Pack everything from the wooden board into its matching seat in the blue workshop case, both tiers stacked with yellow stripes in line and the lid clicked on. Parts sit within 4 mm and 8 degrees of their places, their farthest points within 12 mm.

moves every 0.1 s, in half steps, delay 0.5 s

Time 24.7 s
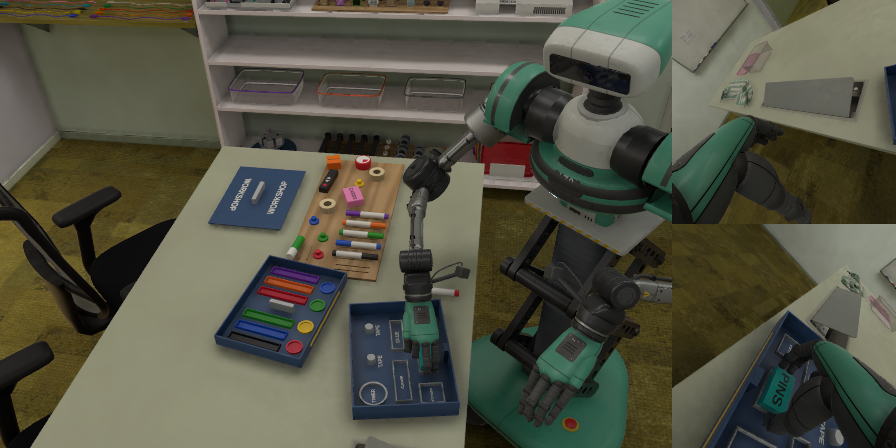C539 R533793487500600500503500400062t516508625i524585626m506585626r490540566l479539560e547752593 L578741420500600499578500562096t515512623i521394624m504394625r487393622l472396602e680708443

hold
R500478500
R500454502t499497500i500504500m500504500
R496428511t499491500i500509500m500509500
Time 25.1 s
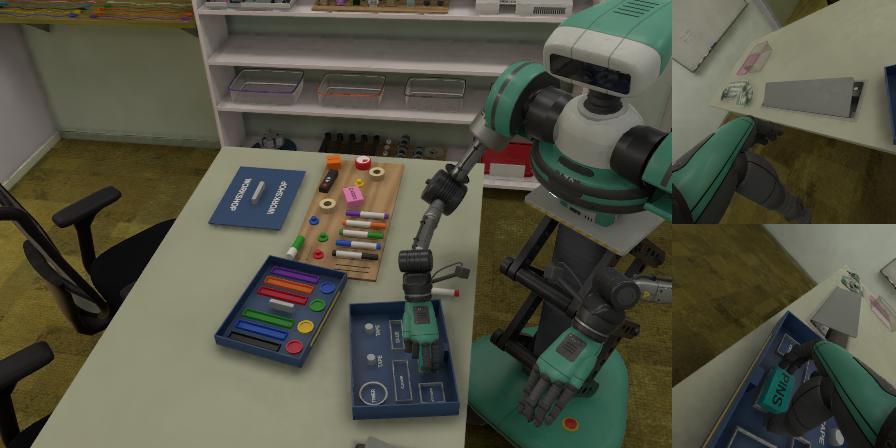C539 R533793487500600500503500400062t516508625i524585626m506585626r490540566l478539560e555757590 L578741420500600499578500562096t515512623i521394624m504394625r487393622l472396602e680708443

R494418530500498500500t500490500i500510500m500510500
R484432562
R475460592500496500500e489498571
R470484610
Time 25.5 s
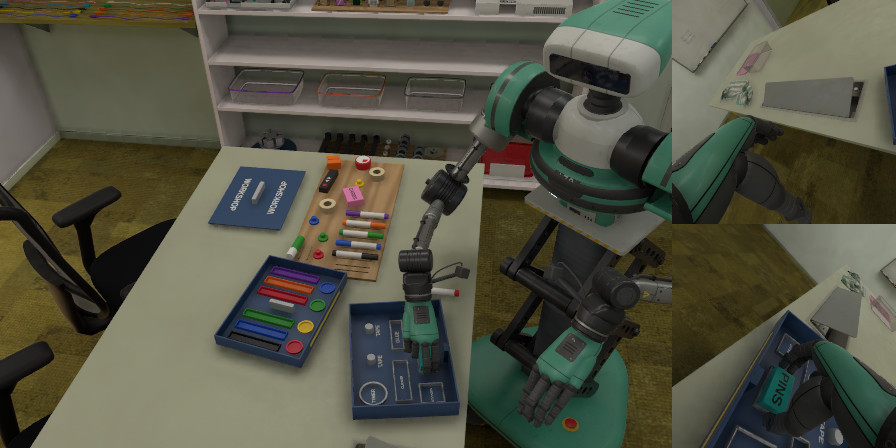C539 R533790487500600500503500400062t515508625i524585626m506585626r490540566l478539560e553756590 L577741420500600499578500562096t515512623i521394624m504394625r487393622l472396602e680708443

R471496614502496498500
R471500614502496498500
R471502614502496500500
R471502614502496500500
